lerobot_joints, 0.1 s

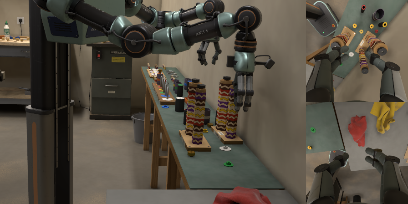R joints 62 -5 48 -2 -110 70, 676 -192 325, 0 0 -100, 40 -92 0, 40, tips 0 -29 145, 12 28 147, -12 28 147. L joints 10 68 113 74 -108 -100, 413 449 343, -1 0 -100, 53 85 0, 40, tips 0 29 145, 12 -28 147, -12 -28 146. Torso joints 854. Base. Camera 867 -1318 594, -36 90 -24, 92 38 5
{"right_j1.pos": 61.9, "right_j2.pos": -4.6, "right_j3.pos": 48.5, "right_j4.pos": -2.3, "right_j5.pos": -110.3, "right_j6.pos": 69.8, "right_grip.pos": 32, "right_thumb_x.pos": 0.0, "right_thumb_y.pos": -28.8, "right_thumb_z.pos": 145.5, "right_index_x.pos": 11.5, "right_index_y.pos": 28.2, "right_index_z.pos": 146.7, "right_middle_x.pos": -11.5, "right_middle_y.pos": 28.2, "right_middle_z.pos": 146.8, "left_j1.pos": 10.1, "left_j2.pos": 68.3, "left_j3.pos": 112.9, "left_j4.pos": 73.7, "left_j5.pos": -108.2, "left_j6.pos": -99.8, "left_grip.pos": 32, "left_thumb_x.pos": 0.0, "left_thumb_y.pos": 29.2, "left_thumb_z.pos": 145.2, "left_index_x.pos": 11.5, "left_index_y.pos": -28.1, "left_index_z.pos": 147.1, "left_middle_x.pos": -11.5, "left_middle_y.pos": -28.4, "left_middle_z.pos": 146.5, "t1.pos": 854.3, "forward.pos": 0.0, "left.pos": 0.0, "turn_left.pos": 0.0}

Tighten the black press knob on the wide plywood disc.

{"right_j1.pos": 61.9, "right_j2.pos": -4.5, "right_j3.pos": 48.5, "right_j4.pos": -2.3, "right_j5.pos": -110.3, "right_j6.pos": 69.8, "right_grip.pos": 32, "right_thumb_x.pos": 0.0, "right_thumb_y.pos": -28.4, "right_thumb_z.pos": 145.6, "right_index_x.pos": 11.5, "right_index_y.pos": 28.0, "right_index_z.pos": 147.0, "right_middle_x.pos": -11.5, "right_middle_y.pos": 28.6, "right_middle_z.pos": 146.2, "left_j1.pos": 12.5, "left_j2.pos": 70.2, "left_j3.pos": 107.9, "left_j4.pos": 74.5, "left_j5.pos": -107.7, "left_j6.pos": -104.5, "left_grip.pos": 32, "left_thumb_x.pos": 0.0, "left_thumb_y.pos": 29.3, "left_thumb_z.pos": 145.2, "left_index_x.pos": 11.5, "left_index_y.pos": -28.0, "left_index_z.pos": 147.1, "left_middle_x.pos": -11.5, "left_middle_y.pos": -28.3, "left_middle_z.pos": 146.4, "t1.pos": 854.3, "forward.pos": 0.0, "left.pos": 0.0, "turn_left.pos": 0.0}
